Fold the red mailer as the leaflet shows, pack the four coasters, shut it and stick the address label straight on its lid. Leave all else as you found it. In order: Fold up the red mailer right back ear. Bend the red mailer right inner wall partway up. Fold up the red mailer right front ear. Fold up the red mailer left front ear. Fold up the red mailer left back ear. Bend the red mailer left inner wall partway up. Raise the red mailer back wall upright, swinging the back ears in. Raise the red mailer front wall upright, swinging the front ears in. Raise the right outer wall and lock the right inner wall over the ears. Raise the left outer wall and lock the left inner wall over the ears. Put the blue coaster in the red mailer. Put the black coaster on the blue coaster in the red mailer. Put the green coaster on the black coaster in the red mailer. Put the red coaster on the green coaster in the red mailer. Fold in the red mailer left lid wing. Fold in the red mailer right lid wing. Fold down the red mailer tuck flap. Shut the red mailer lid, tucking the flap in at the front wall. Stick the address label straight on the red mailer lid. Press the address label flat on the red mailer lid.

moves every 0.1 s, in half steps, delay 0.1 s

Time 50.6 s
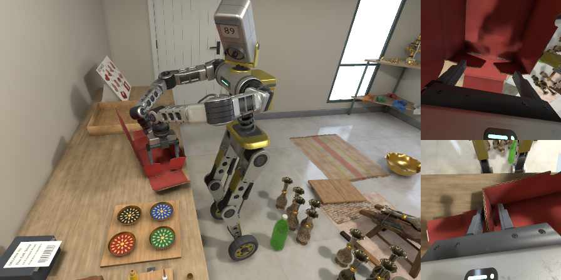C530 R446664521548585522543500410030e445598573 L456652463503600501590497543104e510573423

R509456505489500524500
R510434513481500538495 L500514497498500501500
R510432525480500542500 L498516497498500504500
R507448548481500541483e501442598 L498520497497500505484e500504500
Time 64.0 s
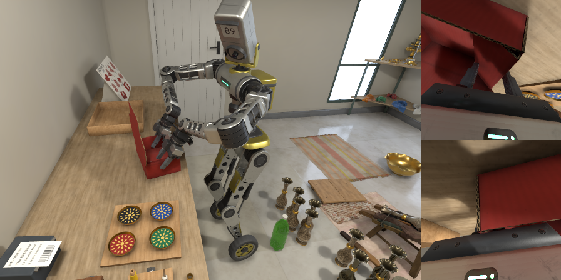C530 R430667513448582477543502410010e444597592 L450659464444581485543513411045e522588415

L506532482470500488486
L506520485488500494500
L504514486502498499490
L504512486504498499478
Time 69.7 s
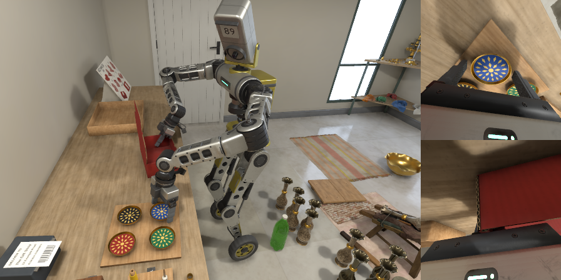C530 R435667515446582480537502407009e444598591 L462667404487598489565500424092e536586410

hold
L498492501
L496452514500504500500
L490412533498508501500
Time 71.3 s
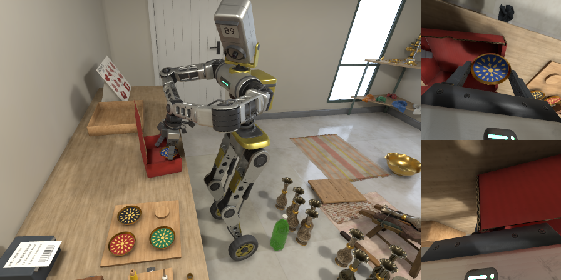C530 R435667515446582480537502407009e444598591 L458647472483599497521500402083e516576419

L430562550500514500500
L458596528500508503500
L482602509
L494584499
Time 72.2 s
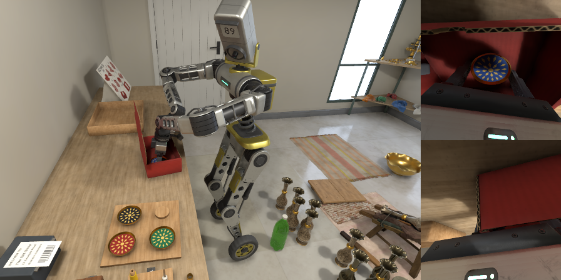C530 R435667515446582480537502407009e444598591 L445670482482598497512500401083e498589433

hold
hold
hold
L501496494
L501454494
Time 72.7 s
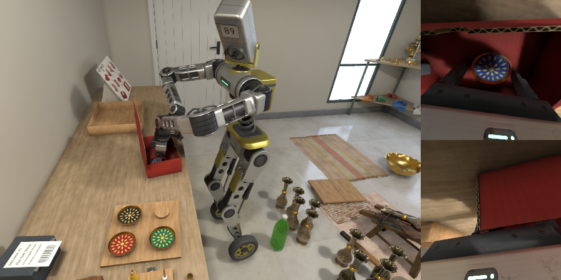C530 R435667515447582480537502407009e444598591 L445670483483598498512500401095e498589433

L502406493500498500503
L520394474497496500500e529436472
L540412448496490501500e549440459
L557448424496486501500
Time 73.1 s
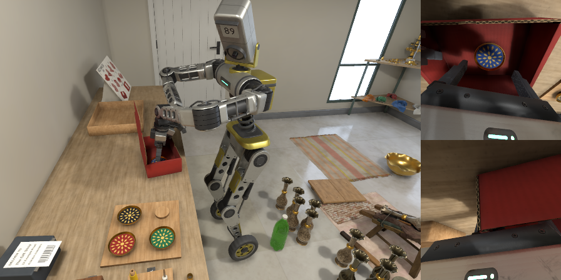C530 R435667515446582480537502407009e444598591 L447654480483598497513499401099e502580430

L566478407494482499500
L562492395494480499500
L550490389497482500500
L532488386500482500500
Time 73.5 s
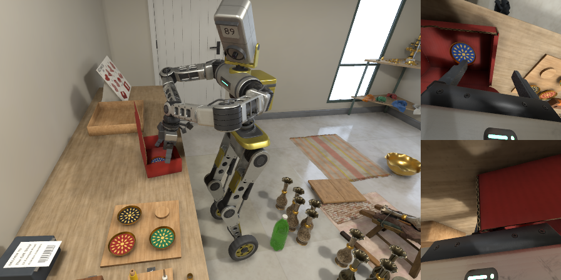C530 R435667515446582480537502407009e444598591 L459647461482598491526496404099e519576417

L511484384503482500500
L489484383504482499500
L475488385506484501500e528496493
L459498390506484501500e496500501
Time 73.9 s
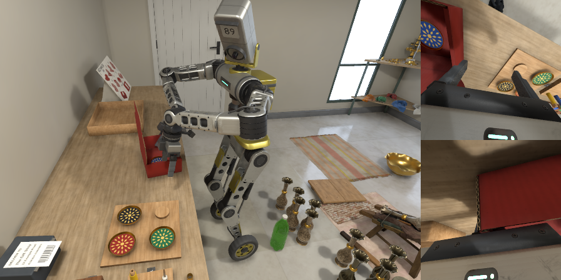C530 R435667515446582480537502407009e444598591 L463643436483598491539498408099e536577410

L441508396503484500500e468508508
L425522409500484500500e440514517
L417530418499484498500e418514529
L421530430499488498500
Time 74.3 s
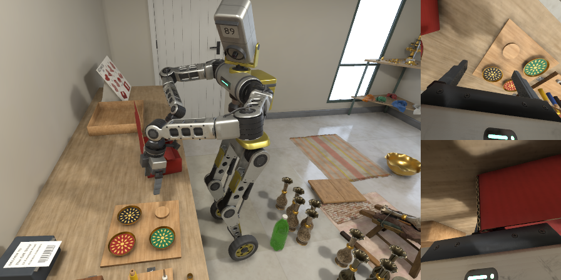C530 R435667515446582480537502407009e444598591 L451645413484598492550501413099e530578412

L430528438498490501500
L444522452498490501500
L469512476
L489506496
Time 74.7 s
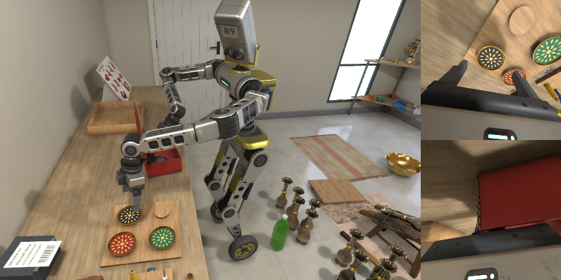C530 R435667515446582480537502407009e444598591 L436650399486599491557500418099e513583420

hold
hold
hold
L497540500
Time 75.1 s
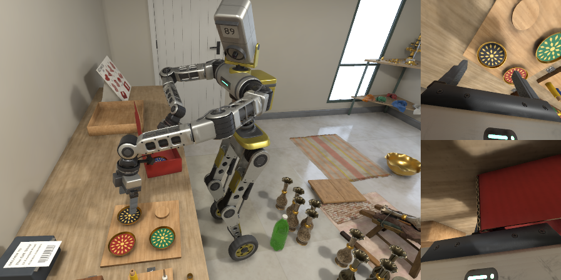C530 R435667515446582480537502407009e444598591 L435651398486598490557500418099e512584421

L497576500
L497582500
L497560500
L500532500
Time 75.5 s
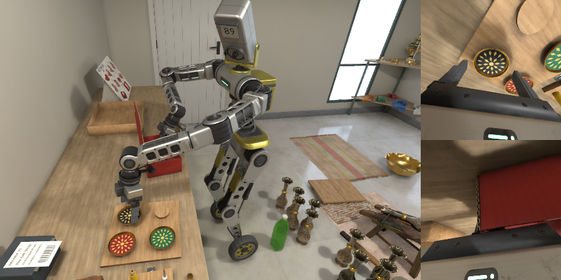C530 R435667515446582480537502407009e444598591 L435663398486598490557500418099e510590423

L500510500500500500475
hold
hold
hold
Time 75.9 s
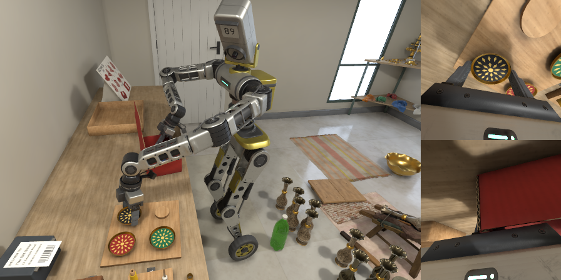C530 R435667515446582480537502407009e444598591 L435667398486598490557500418083e509592424

L500492503
L508452514500502500500
L521414527503506500500
L544424552504510502500
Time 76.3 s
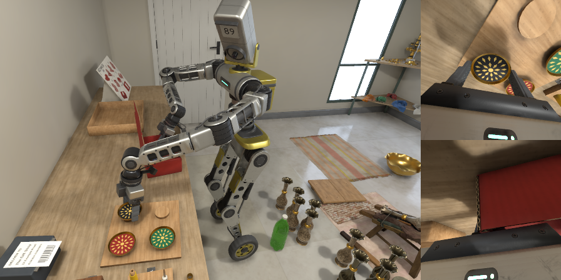C530 R435667515446582480537502407009e444598591 L436660400485598490556500417083e511590422

L561460574506514501500
L572482588504516499500
L577488597502514499500e567478475
L578488604495510497500
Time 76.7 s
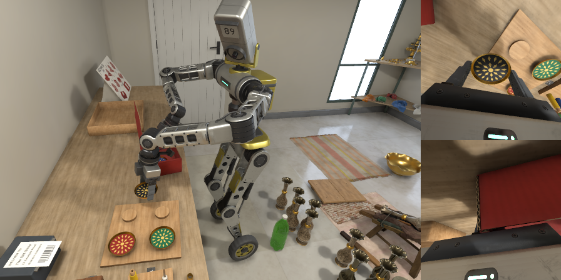C530 R435667515446582480537502407009e444598591 L450651417484598494548503412083e527582413

L570486608489506496500
L542486615489508496500
L504490622493514498500
L470492626499522498500e415482537
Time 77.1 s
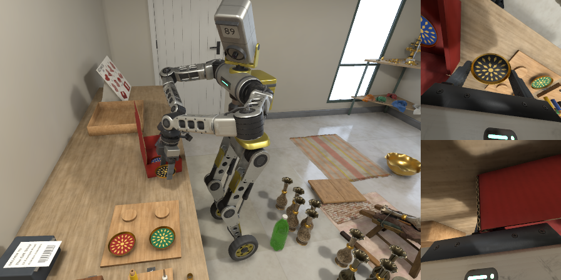C530 R435667515446582480537502407009e444598591 L462648441485598488541496409083e532578411

L450494624503526498500
L442496620506528498500
L440504621508528501500
L450534604507524502500
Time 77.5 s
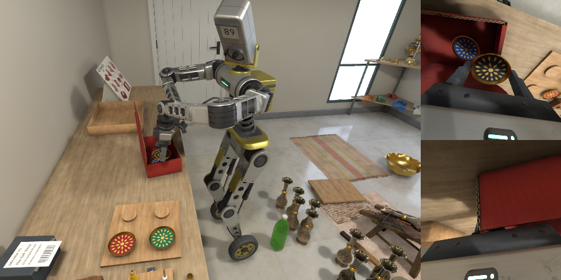C530 R435667515446582480537502407009e444598591 L451647468484599493523497403083e513575421

L464576574504516502500
L480598539503510500500
L493596513
L498566501
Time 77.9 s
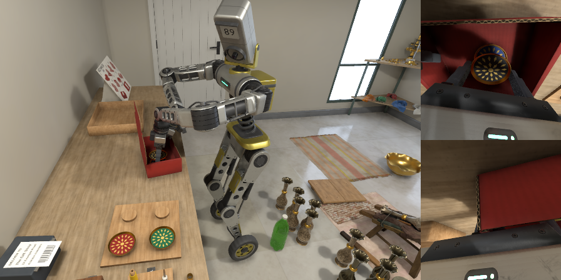C530 R435667515446582480537502407009e444598591 L445663482483599498512500401083e499584432

L500528497
hold
L500502497
hold
hold
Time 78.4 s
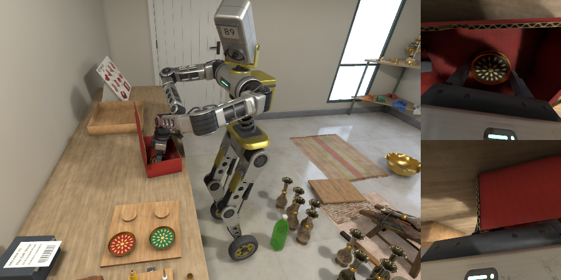C530 R435667515446582480537502407009e444598591 L445669482483599498512500401083e499588433

L499502498500500500513
hold
hold
hold
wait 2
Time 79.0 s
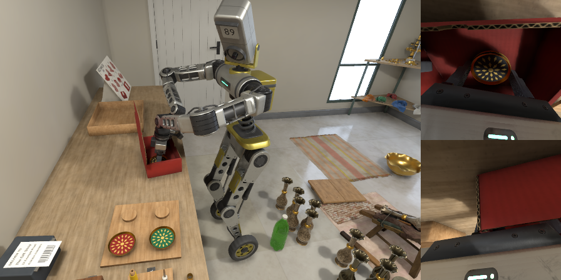C530 R435667515446582480537502407009e444598591 L445669482483599498512500401095e499588433

L500488500
Re502508493 L502440499e505460493
L508398488500496500500
L530404458500490500500
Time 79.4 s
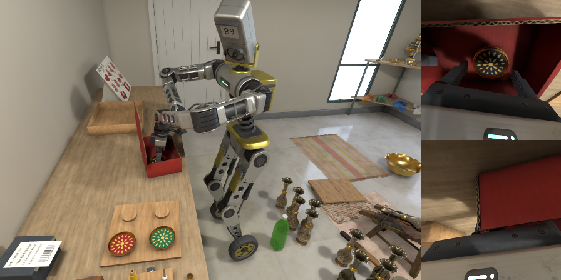C530 R435667515446582480537502407009e444598591 L445660482482598498512500401096e499585432

L557436427499484498503
L572470407499478498500
L576494396500476500500
L569504387500476500500
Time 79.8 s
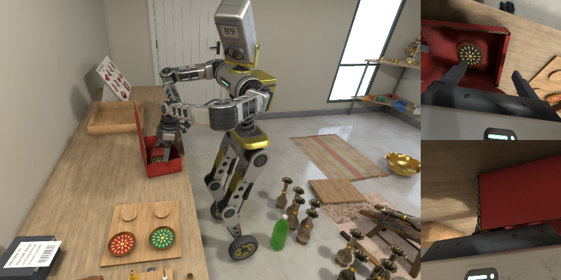C530 R435667515446582480537502407009e444598591 L458648465483598495525500403099e514576420

L552504379499476498500
L527506374496478498500e583500473
L507506370494478499500
L494504370494480499500
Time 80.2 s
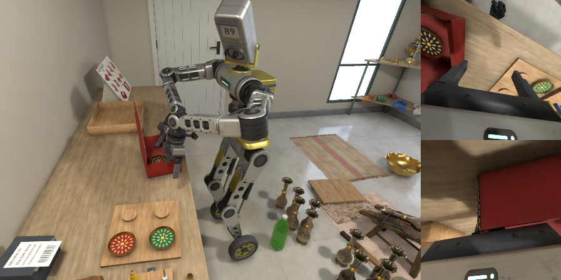C530 R435667515446582480537502407009e444599591 L467649439484598491542499409099e536578410

L490504368493482498500
L487502368494482499500
L487502368496478501500
L495504368498474501500
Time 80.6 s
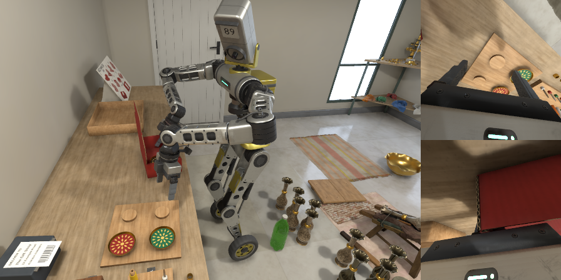C530 R435667515446582480537502407009e444599591 L465649410486598486555496416099e542579409

L507506370501470502500e496500501
L519506373507464502500
L525504386508464504500
L516504434504478502500
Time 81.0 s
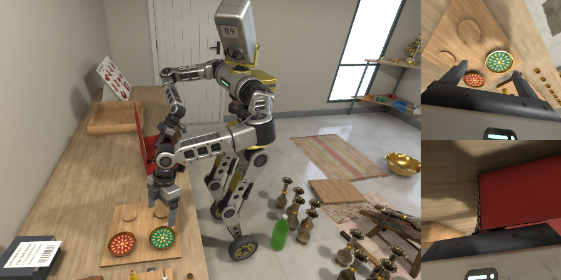C530 R435667515446582480537502407009e444598591 L467650382488598486573499432099e541580409

L504502479500492500500
hold
hold
L496540501
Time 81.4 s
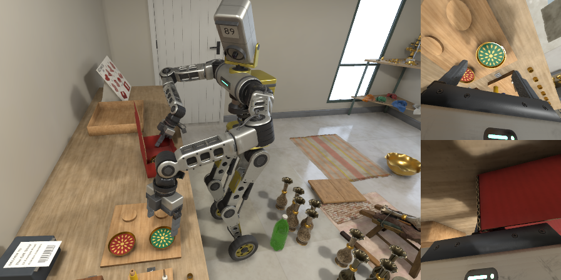C530 R435667515446582480537502407009e444598591 L469651376489598486578500437099e541582409

L493576501
L496580501
L497560500
L500532500
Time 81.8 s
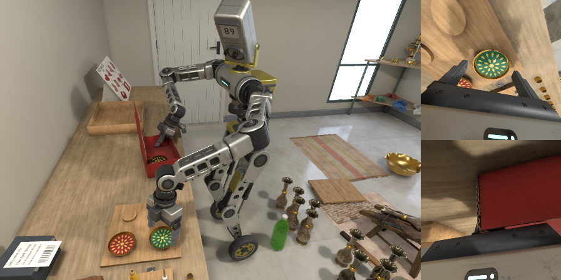C530 R435667515446582480537502407009e444598591 L468664377489598486578500437099e537586410

L500510500500500500475
hold
hold
hold
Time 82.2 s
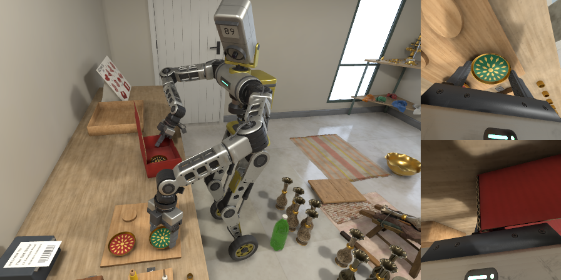C530 R435667515446582480537502407009e444598591 L468667376489598486578500437082e536588410

L497492502
L494452515500504500500
L490412536497510500500
L483422572493522498500
L478458607492530496500e507474499
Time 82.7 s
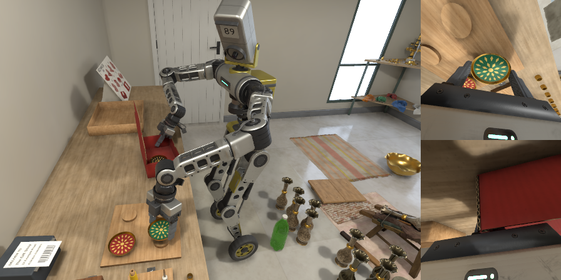C530 R435667515446582480537502407009e444598591 L467657380488598486575499434082e539584409

L480482626495532497500e498480501
L489488631499530498500e498486501
L500492632502526499500
L508494632504522499500
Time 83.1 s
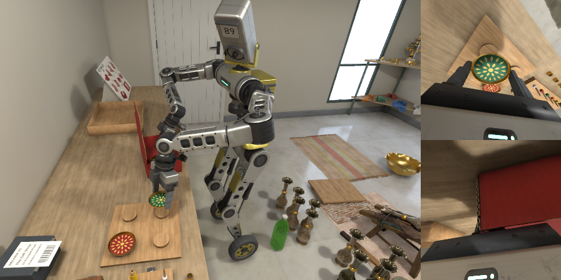C530 R435667515446582480537502407009e444598591 L463650406487598484558495419082e540579409

L513494632507520499500
L513494632507520499500
L504494634507522499500e454490513
L489494631506524501500e435484521
